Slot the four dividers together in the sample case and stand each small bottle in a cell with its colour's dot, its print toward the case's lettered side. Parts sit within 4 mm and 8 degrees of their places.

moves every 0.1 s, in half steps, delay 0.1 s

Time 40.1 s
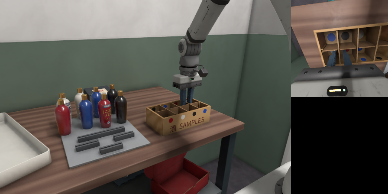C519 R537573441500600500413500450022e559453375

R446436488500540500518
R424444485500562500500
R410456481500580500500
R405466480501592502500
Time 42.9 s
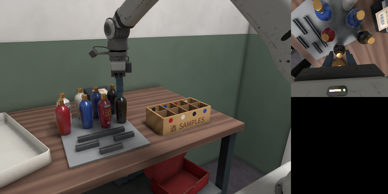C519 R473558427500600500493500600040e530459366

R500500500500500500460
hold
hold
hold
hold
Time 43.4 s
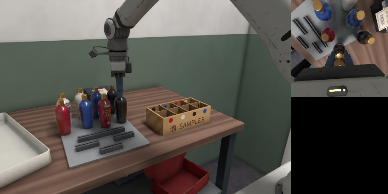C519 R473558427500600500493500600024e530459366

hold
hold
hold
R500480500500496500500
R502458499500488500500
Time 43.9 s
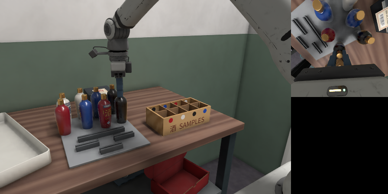C519 R473558427500600500492500600019e530459366

R515432499501468502500
R531420498500446500500
R559426500500424500500
R580444501500408500500
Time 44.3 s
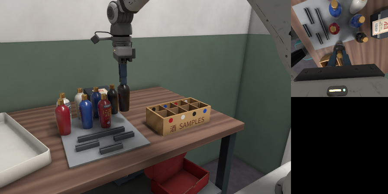C519 R477544427499600500463499593019e535454363

R593464501500402500500
R594480499499400498500
R592492499499400498500
R592496499499398498500
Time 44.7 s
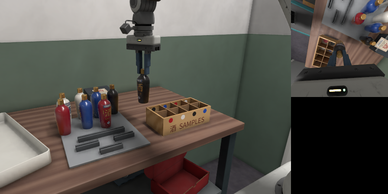C519 R497537427499600500411499545019e547446357

R595496501500398500500
R597496500500400500500
R599498500502404499500
R599500500502410499500
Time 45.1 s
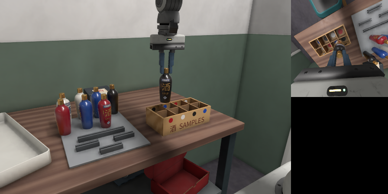C519 R517537427498600500404499473019e557441353

R588502499499426498500
R573506499499444498500
R551512500499464498500
R532514500500478500500
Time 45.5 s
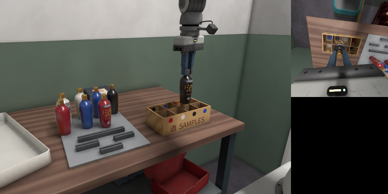C519 R535539427499600500428499431019e564438350

R515510499
hold
hold
hold
R498514501
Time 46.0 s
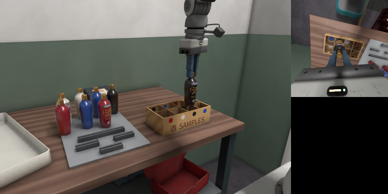C519 R538540427499600500433499426019e565438350

R500530500502502499500
R500544500
R500548500
R499552498
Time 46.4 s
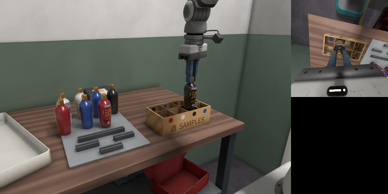C519 R538546427499600501432500427019e564439352

R500548500
R499540498
R500528500
R500514500
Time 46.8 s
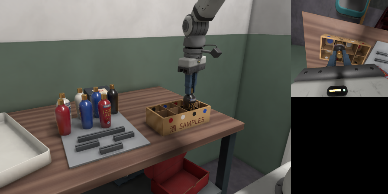C519 R538557427499600501432500427019e563442357

R500506500500500500521
hold
hold
hold
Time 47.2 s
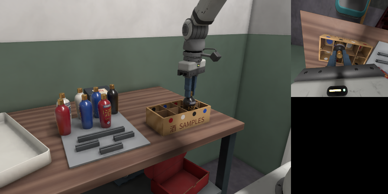C519 R537559427499600501432500427023e562442359

hold
hold
hold
hold
R502480499
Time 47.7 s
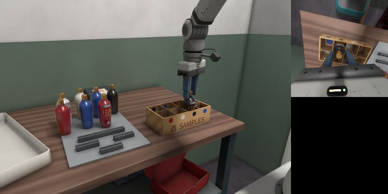C519 R537559427499600501432500427040e562443359

R497456499
R479436499
R454430496
R424446491
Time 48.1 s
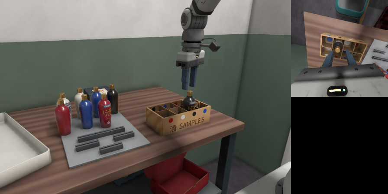C519 R534549427499600501432500427040e563441355

R401466488498502501500
R388486486
R386498486500502500500
R386502486500504500500
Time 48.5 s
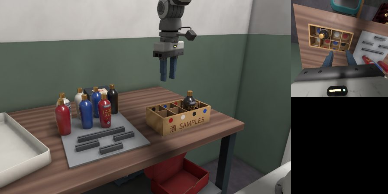C519 R513543424499600500431500427040e557441353

R386502486
R386502486
R388502486501502502500
R388502486500504500500
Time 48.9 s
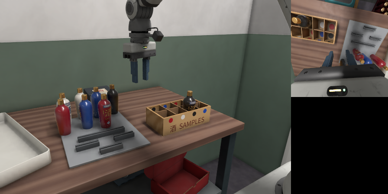C519 R489543421500600500430500429040e545446356

R389504488
R398508489
R412512489499502503500
R439516493
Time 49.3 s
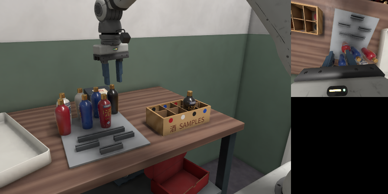C519 R466544419500600500429500430040e532454359

R463518495
R485510499
hold
R502500499
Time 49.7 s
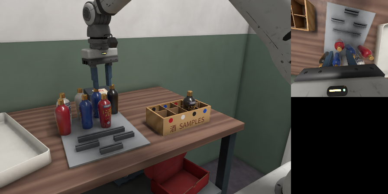C519 R459547418499600500428499431040e526458361

hold
R500502500
R500514500
R500528500
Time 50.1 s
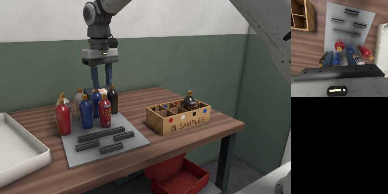C519 R459547418499600500428499431040e526458361

R500538500
R500538500
R502534499
R502526499
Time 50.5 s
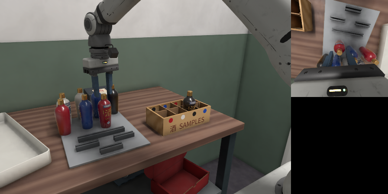C519 R459555418499600500428499431040e524460362

R500514500
hold
hold
R500498500500500500460
hold
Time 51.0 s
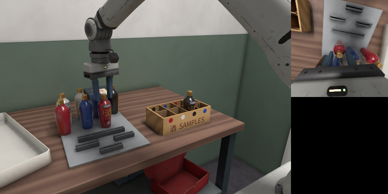C519 R459558418499600500428499431040e523461363

hold
hold
hold
hold
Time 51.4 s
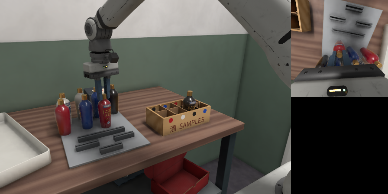C519 R459558418499600500428499431019e523461363

hold
hold
R502482499
R506462500
R530444509
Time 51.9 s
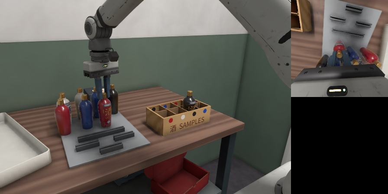C519 R459556418499600500428499431019e524461363

R558440517500502500500
R581444524500506500500
R593452527500508500500
R598458529500508500500
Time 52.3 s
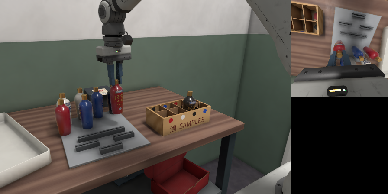C519 R473544422499600500426499433019e532454360

R600460529499508498500
R600460529499510498500
R598460529502510499500
R598460529502510499500
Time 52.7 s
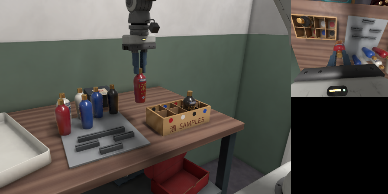C519 R494536428499600500422499438019e545447358

R597460527500510500500
R598462529499510498500
R598464529499508498500
R590470525500506500500
